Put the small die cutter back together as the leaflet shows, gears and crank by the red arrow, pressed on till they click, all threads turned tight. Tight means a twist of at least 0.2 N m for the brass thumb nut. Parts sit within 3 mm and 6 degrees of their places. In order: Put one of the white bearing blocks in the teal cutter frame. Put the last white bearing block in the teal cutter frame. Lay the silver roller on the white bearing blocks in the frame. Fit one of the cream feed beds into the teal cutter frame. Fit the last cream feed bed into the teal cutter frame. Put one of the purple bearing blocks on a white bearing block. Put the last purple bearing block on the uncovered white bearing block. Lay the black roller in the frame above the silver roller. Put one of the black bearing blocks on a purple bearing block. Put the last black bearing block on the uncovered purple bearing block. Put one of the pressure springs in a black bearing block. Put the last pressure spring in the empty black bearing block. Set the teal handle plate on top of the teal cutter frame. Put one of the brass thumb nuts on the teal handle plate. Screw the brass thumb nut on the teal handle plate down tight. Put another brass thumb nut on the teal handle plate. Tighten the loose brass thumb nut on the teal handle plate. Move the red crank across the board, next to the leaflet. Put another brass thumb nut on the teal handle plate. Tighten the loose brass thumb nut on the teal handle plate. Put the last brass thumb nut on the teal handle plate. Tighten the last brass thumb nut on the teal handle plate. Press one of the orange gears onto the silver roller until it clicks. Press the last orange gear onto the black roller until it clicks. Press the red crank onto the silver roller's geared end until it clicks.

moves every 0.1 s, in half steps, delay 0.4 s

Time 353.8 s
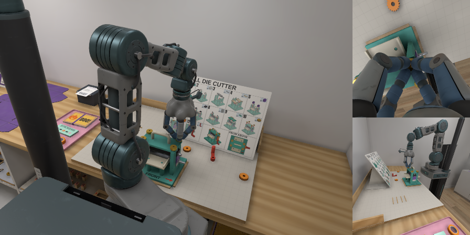C531 R508637436501600500500500400010t500485658i513500657m500514657r486500657e471543381

R500490500500494500500t500501499
R500490500500452500500
R500496500500406500500i499500500m500499500
R500500500498382501500r500500499e497502502
R500500500498376501500
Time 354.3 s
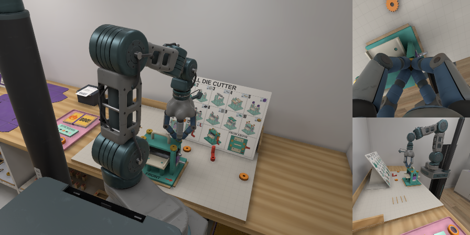C531 R508637436500600500499500400010t500485658i514500658m500514658r486500658e471543381

R499500498500376500500
R501500502500376500500
R501500502500376500500
R499500498500376500500
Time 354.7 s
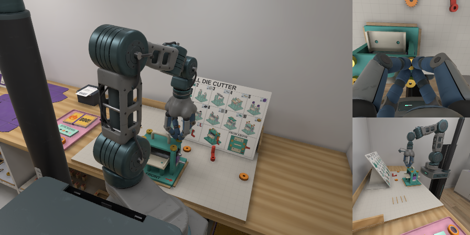C531 R508636436500600500552500414009t500486657i515500658m500514658r486500658e471543380

R499500498498376501500
R502500499498376501500
R501500502498376501500
R500500500500376500500
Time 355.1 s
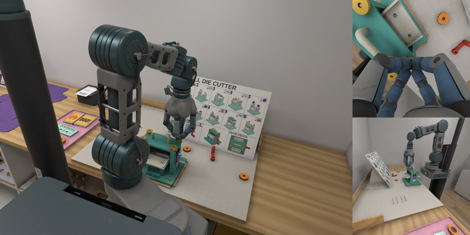C531 R508635436501600500599499487008t500486657i514500658m500514658r486500657e471543380

R500500500500376500500e497500502
R500500500500376500500
R500500500500376500500
R502500499500376500500
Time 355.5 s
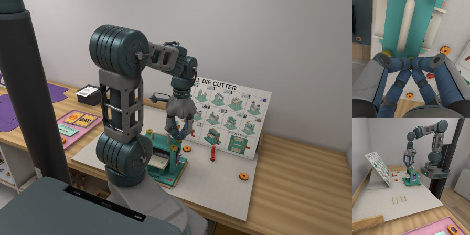C531 R508635436500600500572500569008t500486657i514500658m500514658r486500657e472543380

R500500500499376498500
R500500500499376498500
R500500500498378501500
R500500500498378501500
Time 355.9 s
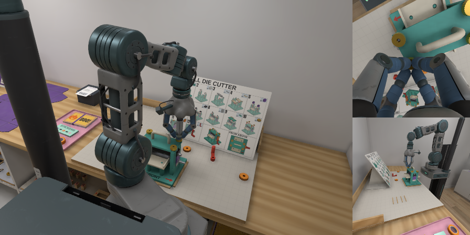C531 R508635436500600500491500600008t500486657i514500658m500514658r486500657e472543380

R500500500500376500500
R500500500500376500500e500500500
R500500500500376500500
R500502500500384500500
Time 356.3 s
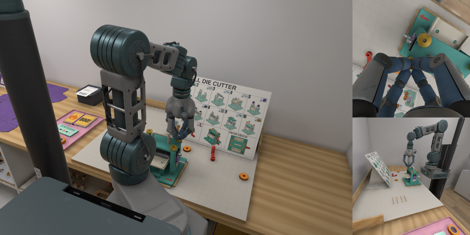C531 R508635436500600500417500555008t500486657i514500658m500514658r486500657e473543379

R502510499500426500500
R502516499500480500500
R500514500500544500500
R500510500500594500500
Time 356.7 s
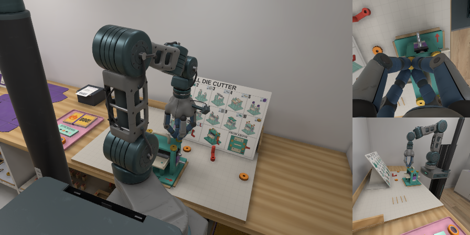C531 R508635436500600500405500470008t500486657i514500658m500514658r486500657e473543379

R500510500500620500500m500501500
R500510500500628500500
R500508500500628500500t500500501r501500501
R500508500500626500500i500500499
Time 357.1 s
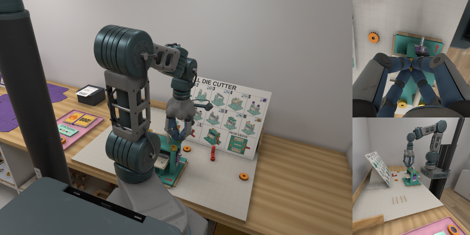C531 R508637436500600500413500451008t500486657i514500658m500513658r486500657e474543379

R500510500500626500500
R500510500500628500500
R500510500498628501500i499500500
R500510500498626501500r499500500
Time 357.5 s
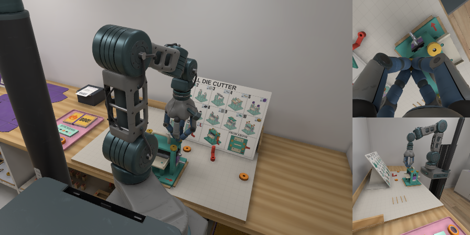C531 R508637436500600500406500535008t500486657i514500658m500514657r486500657e473543379

R500510500501626502500
R500510500501626502500t500499500
R498510501501626502500
R498510501500626500500r498500501
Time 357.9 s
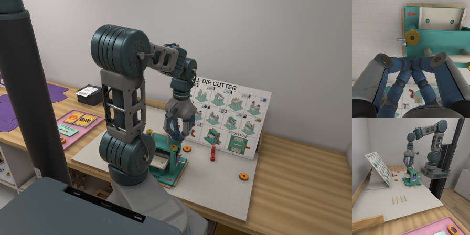C531 R508637436501600500469500595008t500487658i514500657m500514657r487500658e473543380

R498510501500626500500
R500510500500626500500i500500501
R500510500500626500500t500498501
R500510500500626500500m500501501
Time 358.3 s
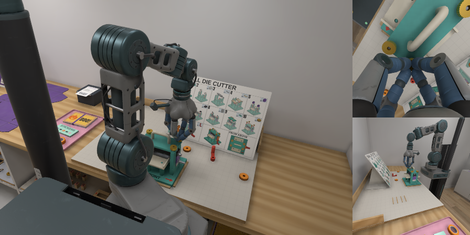C531 R508637436500600500555500584008t500487657i514500657m500514657r487500657e472543380

R500510500500628500500i501500501
R500510500500628500500
R500510500500626500500r498500501
R500510500500626500500
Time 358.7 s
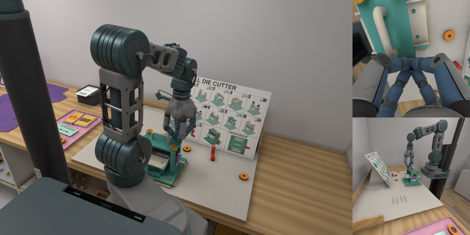C531 R508637436500600500599500510008t500487657i513500657m500514657r487500657e472543381

R500510500500626500500i502500501
R500510500500618500500
R500510500500576500500
R500510500500532500500
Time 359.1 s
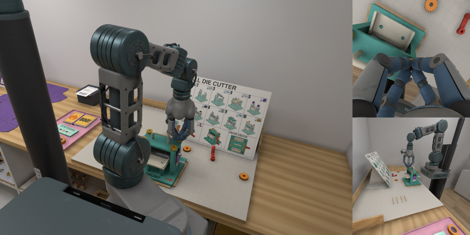C531 R508637436500600500570500428008t500486657i513500657m500514657r487500657e472543381

hold
Ri503500501
Rt500499501
R500504500
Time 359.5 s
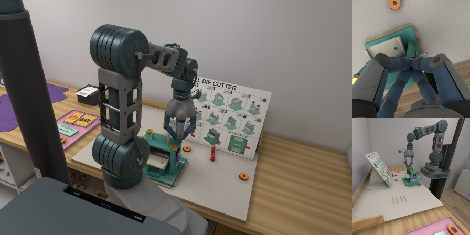C531 R508637436500600500505500400009t500486657i513500657m500514657r486500657e472543381

R500496500
R500492500500474500500
R500492500500428500500i499500500r499500500
R500496500500392500500t500501500m500500499r501500500
R500500500500378500500t500501499r501500499e494502502
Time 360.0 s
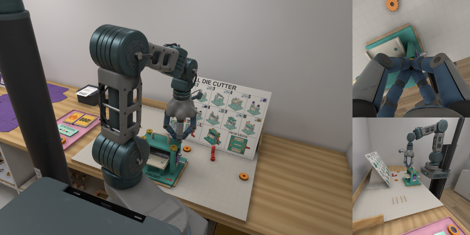C531 R508637436500600500499500400009t500486658i515500658m500514658r486500658e471543381

R500500500500376500500
R499500498500376500500
R503500501500376500500
R501502502500376500500
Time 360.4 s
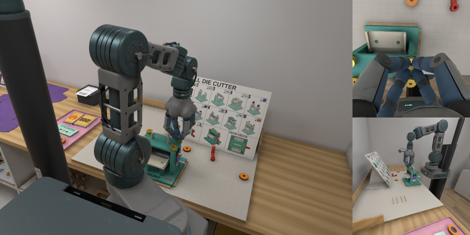C531 R508636436500600500552500414010t500486658i514500658m500514658r485500658e471543380

R497500499500376500500
R500500500500376500500
R502500499498376501500
R500500500499376498500
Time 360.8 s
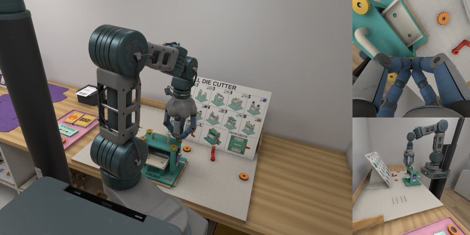C531 R508636436500600500599500487009t500486657i514500658m500514657r486500657e471543380

R500500500500376500500
R500500500498376501500
R501500502498376501500
R500500500500376500500
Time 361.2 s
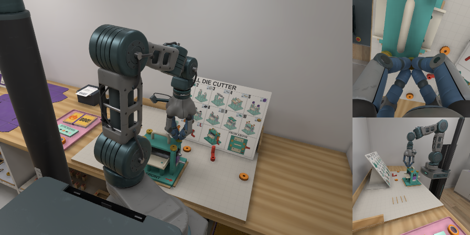C531 R508636436500600500572500569009t500486657i514500658m500514657r486500657e471543380

R499500498500376500500e497500499
R502500499500376500500
R500500500500376500500
R500500500500376500500
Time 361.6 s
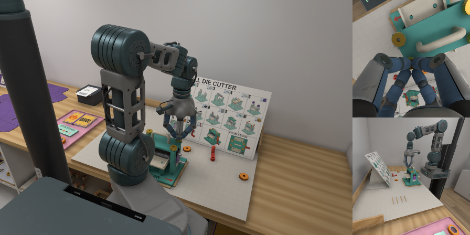C531 R508636436500600500502500600009t500486657i514500658m500514657r486500657e472543380

R500500500500376500500
R500500500499376498500
R500500500499378498500e502500499
R500500500500378500500
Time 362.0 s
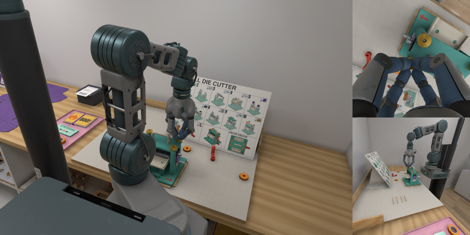C531 R508636436500600500417500555009t500486657i514500658m500514657r486500657e473543379

R500506500500402500500
R503514501500450500500
R502516499500512500500
R499510498500574500500
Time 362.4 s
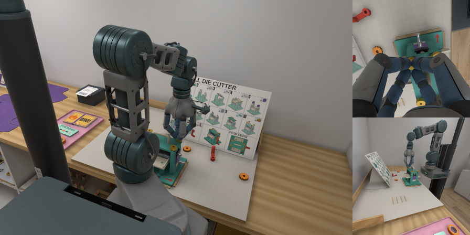C531 R508636436501600500405500470009t500486657i514500658m500514657r486500657e474543379

R498510501500612500500m500500501
R498510501500624500500r500500501
R498510501500626500500
R500510500500628500500m500500501
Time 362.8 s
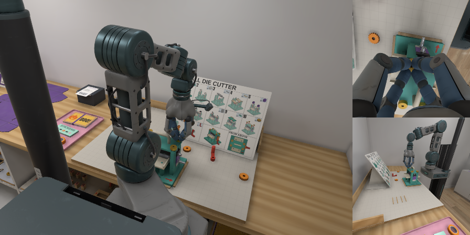C531 R508637436501600500416500445009t500487657i514500658m500514657r486500657e475543379

R500510500500626500500
R500510500500626500500
R500510500500626500500
R500510500500628500500t500500501
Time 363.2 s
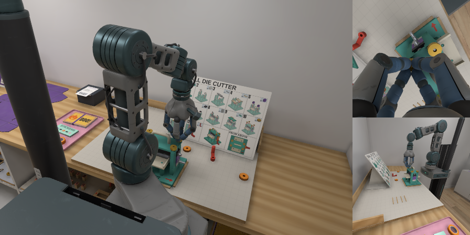C531 R508637436501600500406501535008t500486657i514500658m500514657r486500657e474543380

R500510500500628500500
R500510500501626502500
R500510500501626502500t500499500i499500499
R500510500500626500500
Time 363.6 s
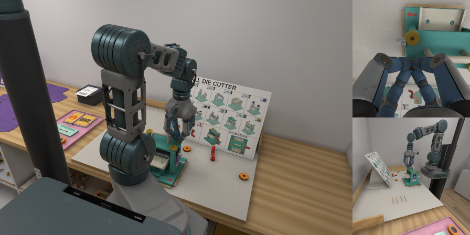C531 R508637436501600500469500595008t500486657i514500658m500514657r486500658e473543380

R500510500498626501500
R500510500500626500500
R500510500501628502500
R500510500501628502500i501500500
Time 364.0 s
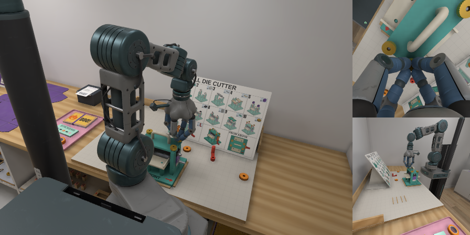C531 R508637436501600500555499584008t500486658i514500657m500513658r486500658e472543380

R500510500501626502500
R500510500500626500500
R500510500500626500500m500501500
R500510500500626500500
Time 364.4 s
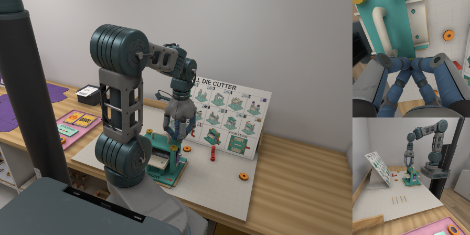C531 R508637436501600500600499510008t500486657i513500657m500513658r486500658e472543380

R500510500500628500500
R500510500500628500500i500500501
R500510500502600499500m500502501
R500510500502552499500
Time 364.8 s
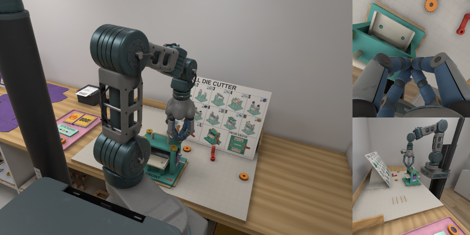C531 R508637436500600500570499429008t500486657i514500657m500513657r486500658e472543381

hold
hold
Rr499500500
R500508500
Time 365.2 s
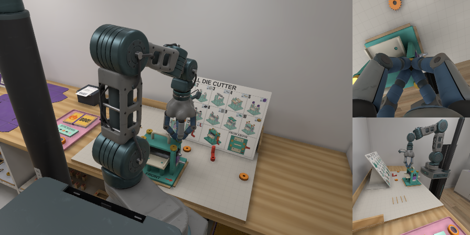C531 R508637436500600500502500400008t500486657i514500657m500513657r487500657e472543381

R500500500
R500492500498494501500
R500492500498452501500
R500496500500406500500m500499500
R500500500500382500500e494502502
R500500500500376500500
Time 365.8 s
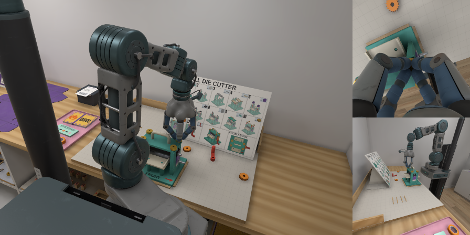C531 R508637436500600500499500400008t500486657i514500657m500513657r486500657e471543380

R499500498500376500500
R503500501500376500500
R503500501500376500500
R497500499500376500500
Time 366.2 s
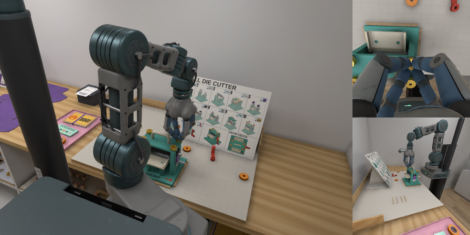C531 R508636436500600500552500415009t500486658i514500658m500514658r486500657e471543380

R500500500500376500500
R500500500498376501500
R500500500498376501500
R500500500500376500500
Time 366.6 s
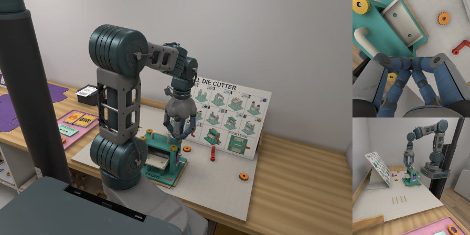C531 R508636436500600500599500487009t500486658i514500658m500514658r486500657e471543380

R500500500500376500500
R500500500500376500500
R503500501500378500500
R500502500500378500500
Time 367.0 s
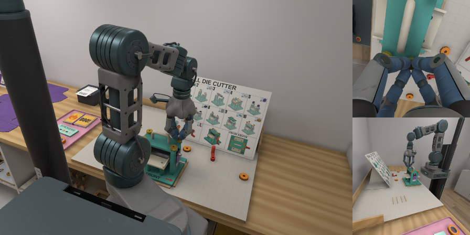C531 R508636436500600500572500569009t500486658i514500658m500514658r486500657e472543380

R500500500499376498500e498500501
R500500500499376498500
R500500500500376500500
R502500499498376501500
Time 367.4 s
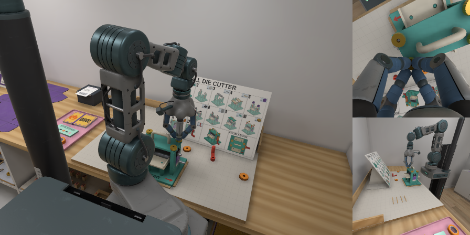C531 R508636436500600500491500600009t500486658i514500658m500514658r486500657e472543379

R502500499500376500500
R499500498500376500500
R500500500500376500500e502500499
R500502500500384500500
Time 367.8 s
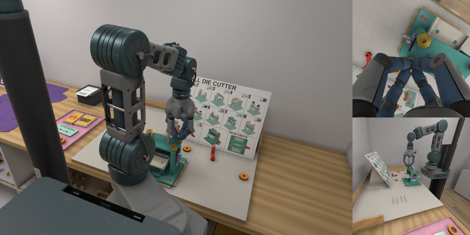C531 R508636436500600500417500555009t500486658i514500658m500514658r486500657e473543379

R498510501500426500500
R500516500500480500500
R503512501500546500500
R500510500500596500500
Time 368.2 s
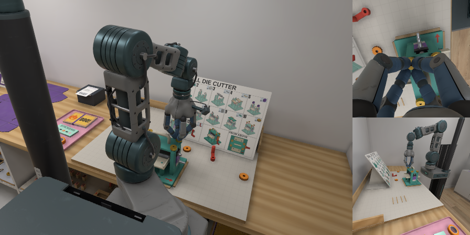C531 R508636436500600500405500470009t500486658i514500658m500514658r486500657e474543379

R500510500500620500500
R500510500500626500500
R500510500500628500500
R500510500500628500500
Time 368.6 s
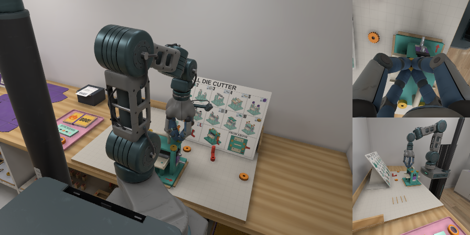C531 R508637436500600500413500451009t500486657i514500657m500514658r486500657e474543379

R500510500500626500500
R500510500500626500500m500500499
R500510500501626502500
R499510498501626502500
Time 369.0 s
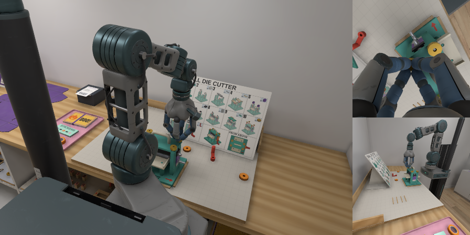C531 R508637436501600500406501535009t500486657i514500657m500514658r486500657e473543380

R499510498500626500500
R499510498500628500500
R500510500500628500500i501500501m500500501r501500500
R500510500500626500500
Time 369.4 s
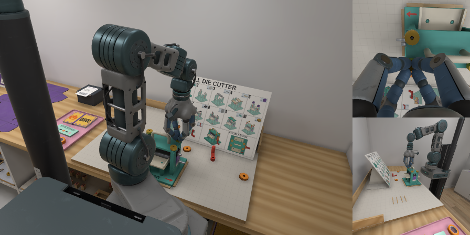C531 R508637436501600500469500595009t500486657i513500657m500514657r486500657e473543380

R500510500500626500500
R499510498500626500500
R499510498500626500500
R498512501500626500500
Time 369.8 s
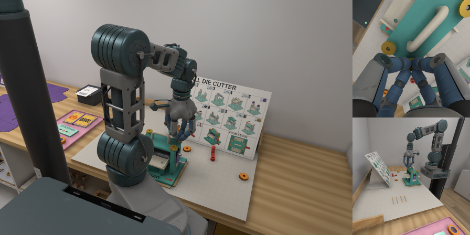C531 R508637436501600500555500584008t500486657i513500657m500514657r486500657e472543381

R498512501500628500500
R498510501500628500500t500499501
R498510501500626500500i502500501
R498512501500626500500
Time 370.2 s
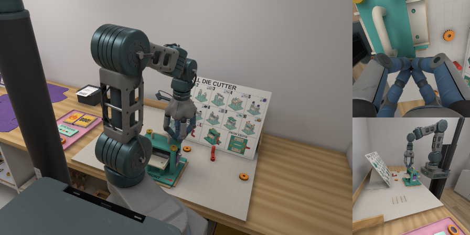C531 R508637436500600500599500510008t500486657i513500657m500513657r486500657e472543381

R500512500500626500500m500501500
R500512500500618500500
R500512500500576500500
R500510500500532500500
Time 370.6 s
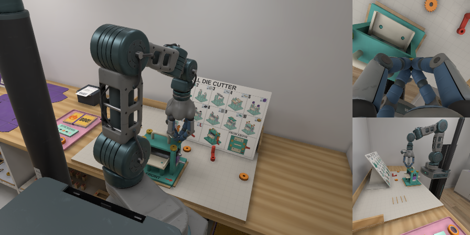C531 R508637436500600500570500428008t500487657i513500657m500514658r486500657e472543381

hold
hold
R500502500t500498501
R500494500498494501500
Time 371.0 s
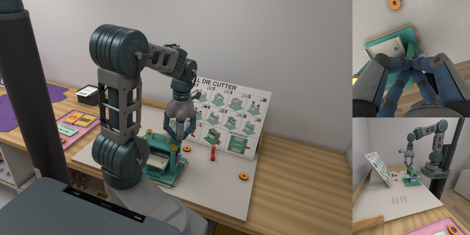C531 R508637436500600500502500400008t500487657i513500657m500514657r486500657e471543381

R500492500498452501500i502500501
R500494500500406500500t500500501i500500501
R501498502500382500500t500501499i499500499m500499500e497502502
R501500502500376500500i499500499
